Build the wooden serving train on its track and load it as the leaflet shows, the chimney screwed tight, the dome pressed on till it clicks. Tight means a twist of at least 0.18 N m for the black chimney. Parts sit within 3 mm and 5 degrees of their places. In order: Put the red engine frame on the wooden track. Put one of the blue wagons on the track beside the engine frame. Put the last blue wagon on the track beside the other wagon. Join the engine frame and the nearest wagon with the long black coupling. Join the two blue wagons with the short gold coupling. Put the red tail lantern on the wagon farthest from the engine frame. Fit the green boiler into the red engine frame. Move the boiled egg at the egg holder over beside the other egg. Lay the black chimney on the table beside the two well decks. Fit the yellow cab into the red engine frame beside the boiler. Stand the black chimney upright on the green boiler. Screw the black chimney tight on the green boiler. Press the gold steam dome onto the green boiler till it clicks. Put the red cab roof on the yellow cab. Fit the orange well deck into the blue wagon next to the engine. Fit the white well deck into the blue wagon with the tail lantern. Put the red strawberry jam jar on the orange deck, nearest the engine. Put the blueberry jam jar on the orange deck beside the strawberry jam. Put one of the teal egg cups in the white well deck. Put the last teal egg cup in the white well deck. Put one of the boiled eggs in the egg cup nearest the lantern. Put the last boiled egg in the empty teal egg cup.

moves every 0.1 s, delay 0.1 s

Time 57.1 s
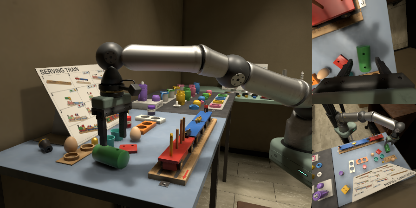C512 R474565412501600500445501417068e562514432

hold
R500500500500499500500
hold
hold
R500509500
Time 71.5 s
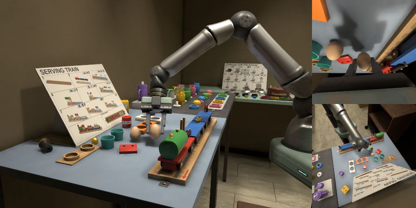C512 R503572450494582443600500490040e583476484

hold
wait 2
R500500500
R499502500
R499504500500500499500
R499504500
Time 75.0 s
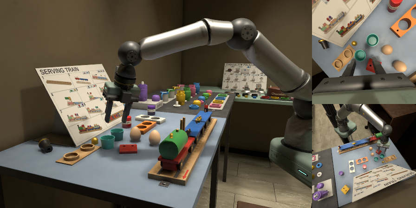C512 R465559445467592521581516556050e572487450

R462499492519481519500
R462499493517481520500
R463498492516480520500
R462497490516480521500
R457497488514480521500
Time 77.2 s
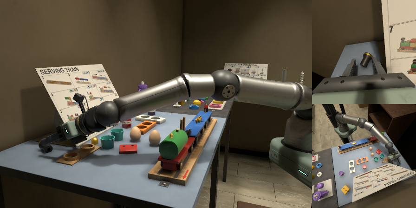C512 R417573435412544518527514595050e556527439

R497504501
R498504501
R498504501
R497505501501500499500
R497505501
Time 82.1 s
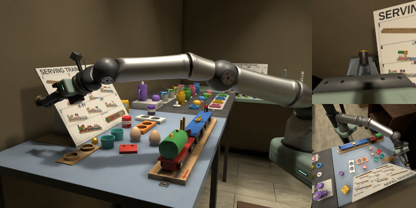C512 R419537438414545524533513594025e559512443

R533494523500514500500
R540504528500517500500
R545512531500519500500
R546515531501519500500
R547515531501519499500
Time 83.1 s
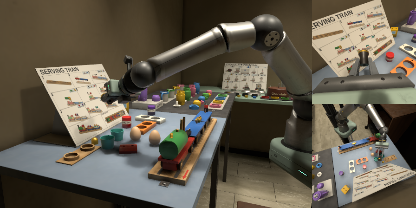C512 R465545470446545571583513554025e582486427

R547516528500519500500
R548516528501519500500
R548516528501519499500
R547515528500519499500
R547516527500519499500
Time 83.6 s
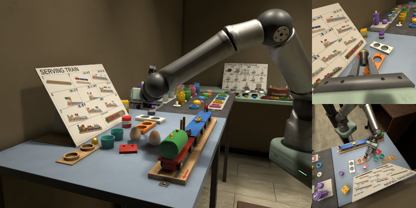C512 R492554486474545586597513522025e585483425

R547517526500518500500
R541522523500516500500
R531530517500513499500
R519534510500508499500
R508529505
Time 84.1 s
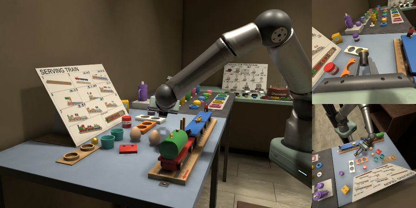C512 R513566498500545590599512494025e582487425

R502519501500501500500e492513494
R499510500
hold
R500501500
hold
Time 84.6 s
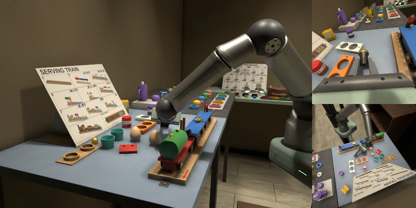C512 R514574499501545589599512492025e580491423

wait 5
R500500501
hold
hold
hold
hold
R499501500499500501500
R499502500
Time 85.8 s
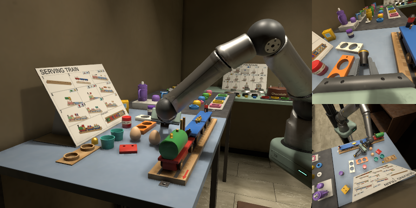C512 R514574499501545589599513492025e580491423

R499504500
R500505499
R500505500
R500505500
R500505500
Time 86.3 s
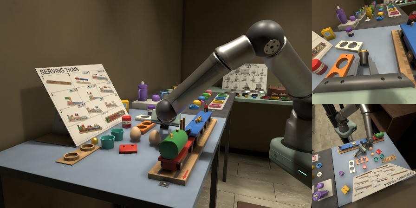C512 R514576499501545589599513492025e579492423

R500504500
hold
hold
hold
R500500500500500500511
hold
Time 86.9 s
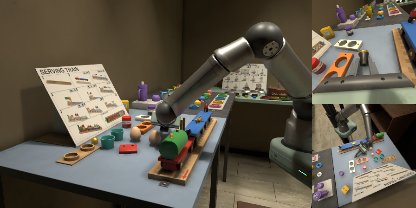C512 R514577499501545589599513492025e578493423

hold
hold
hold
hold
R500487500
R499473501
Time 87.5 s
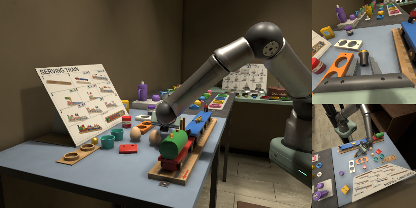C512 R514575499501545589599513492036e579491423

R496462506495503502500
R492459513490507503531
R486471523483512506500
R480488530478516508500
R477496534475517510500
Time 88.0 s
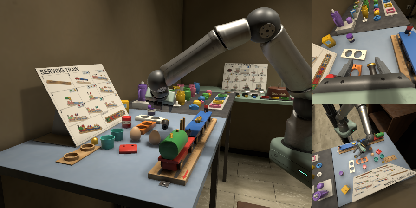C512 R508559508511566575594517472067e579481442

R476498533475517512500
R475498532475517513500
R474498532475516514500
R473497534476516516500
R472497534477516517500
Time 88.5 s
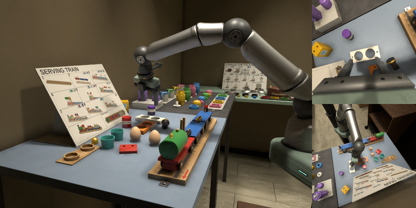C512 R494557526507594533575516436067e571486472

R471496534478516519500
R470495534479516520500
R469495534480515521500
R468495536481514523500
R467493537482514525500
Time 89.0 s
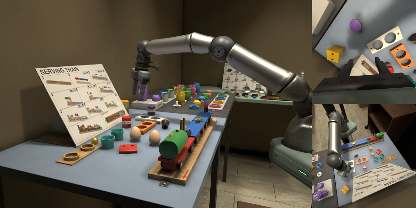C512 R477554545474597496548510413067e570500501

R467492538483515525500
R468492538485514526500
R469494537487513527500
R474505533490511523500
R478518526494509518500
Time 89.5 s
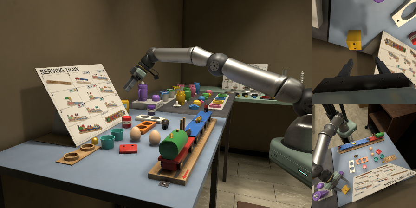C512 R461550565432572485523501403067e573516519

R485524515497505511500
R493522505499502504500
R497516502
R499507500
R500503500
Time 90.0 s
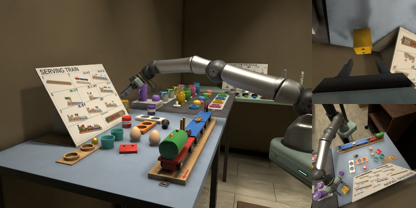C512 R457559570425564487518501402067e573521522

hold
hold
hold
hold
R500510500499500500500
R500519500
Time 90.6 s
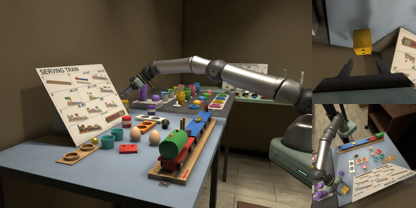C512 R457560569425564486518500402067e573521522

R500524500
R500522499
R500520499
R500515500
hold
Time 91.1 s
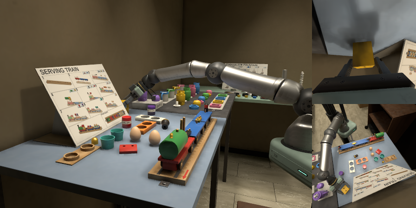C512 R457572569425564486518500402067e573523523

R500502500
R500500500500500500475
hold
hold
hold
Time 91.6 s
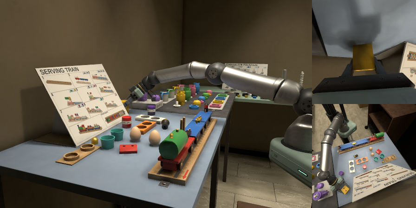C512 R457572569425564486518500402052e573524523

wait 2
R500487500
R500472499
R501455496500499500500
R503446492500498500500
R510446480500496500500
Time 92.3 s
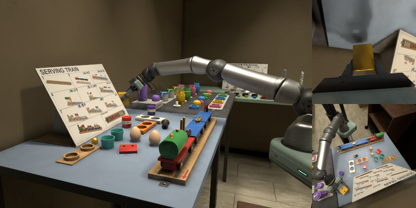C512 R458555568425564485519500402052e574517521

R516454465500493500500e516439480
R521469452500491500500
R523483444500489499500
R525490440500488499500
R526492440500488500500
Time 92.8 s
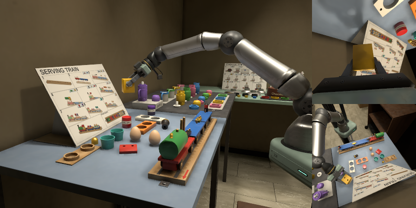C512 R469539541428564473536500407052e586485509

R526493440500487500500
R526493440500487499500
R525493440499488499500
R526493440499488500500
R526494441500487500500
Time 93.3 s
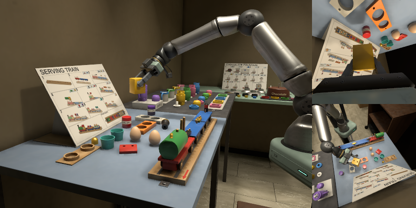C512 R484535508436564457556500417052e600469498

R526493441500487499500
R525493441500488499500
R525493440500488500500
R526493441500488500500
R526493442500488500500
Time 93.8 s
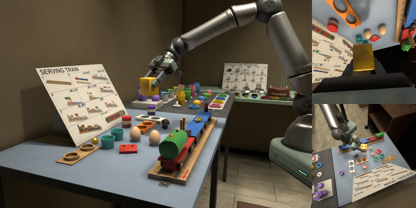C512 R498532475448565444573500432052e610460486

R526493441499488500500
R526493441499488499500
R526493442500488499500
R527493441500488500500
R527493442500488500500
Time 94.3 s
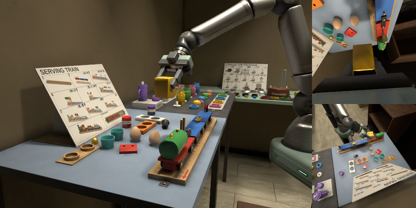C512 R513528443462565434587500450052e619455476

R526495444500488500500
R521508454500490500500
R515521467500493500500
R507525483
R503522495
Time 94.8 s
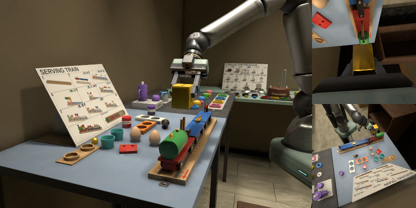C512 R523534421472565429593500464052e619454472

R501514500
hold
R500501500
R500500500
hold
hold
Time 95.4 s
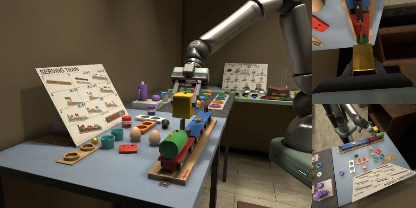C512 R523538421472565429593500464052e617455473

R500501501499500500500
R499502501498499500500
R499504501498499500500
R500505501
R500506501
R500506500
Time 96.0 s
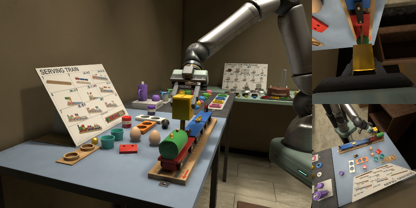C512 R523540421473563427593499465052e615456474

R500505500
R500504500
R500505500
R500506500
R500505500
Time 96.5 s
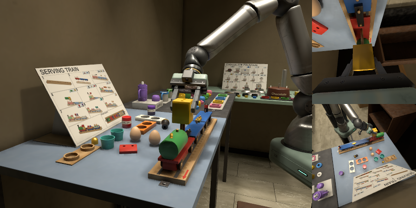C512 R523543421473563427593499464052e614456475

R500505500
R500505500
R500506500
R500505500
R500505500
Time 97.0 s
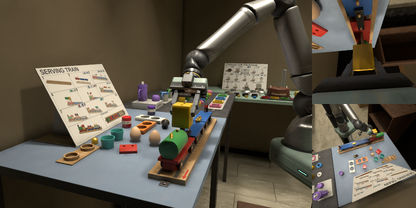C512 R523546421473563427593499465052e612457476

R500505500
R500506500
R500506500
R500505500
R500505500
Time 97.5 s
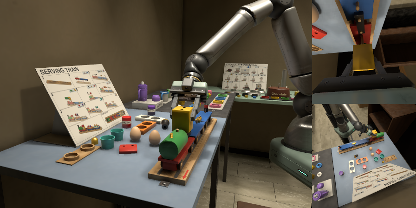C512 R523549421473563427593499464052e610458477

R500505500
R500505500
R500505500
R500505500
R500505500
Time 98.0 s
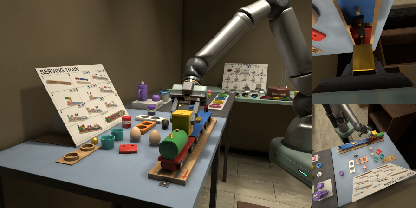C512 R523552421473563427593499465052e608459477

R500505500
R500506500
R500506500
R500505500
R500505500
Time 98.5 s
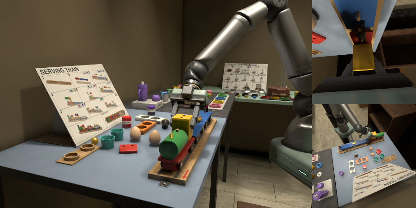C512 R523555421473563427593499465052e606460478

R500505500
R500505500
R500505500
R500504500
hold
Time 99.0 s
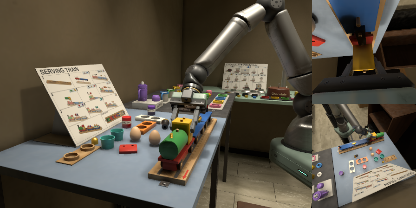C512 R523558421473563427593499464052e605461479

hold
R500500500500500500510
R500499500500500500508
hold
hold
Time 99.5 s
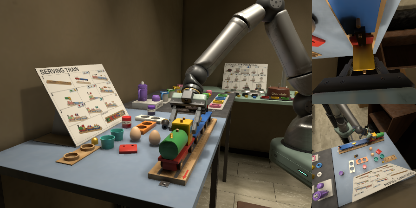C512 R523558421473563428593500464060e605461479

hold
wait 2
R500489500
R500476501
R500463506
R498460515501499500492
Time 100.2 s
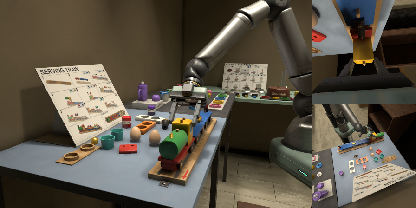C512 R523549422473563428593500464060e611457476

R496475532502497499500
R495495548502495499500
R494507556503494499500
R494510556503495499500
R494511556503495499500
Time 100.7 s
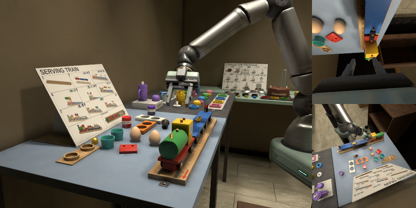C512 R520544447479567429596500472052e610459482

R494511556503495499500
R494511556504495499500
R494510556504495499500
R494510556503495499500
R494511556503495500500
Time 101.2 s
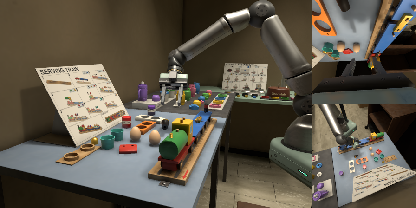C512 R517550479488572432598500482052e601467495

R494512555504495500500
R494514552504495500500
R495522540502496500500
R497529526501498500500
R499527512501499500500
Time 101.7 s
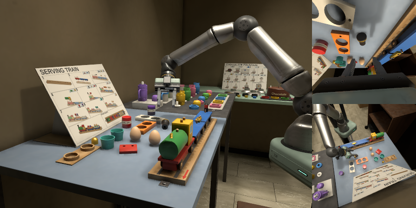C512 R514561503493575434599500490052e593478507

R500521503
R500512500
R500505500
hold
hold
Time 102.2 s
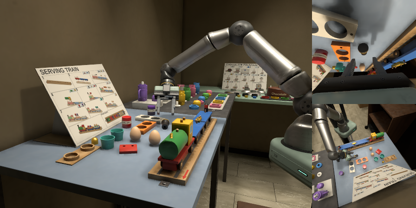C512 R514567504493575435599500490052e591481509

hold
R500508499
R500517499501501499500
R500522500
R500522500
R500519501
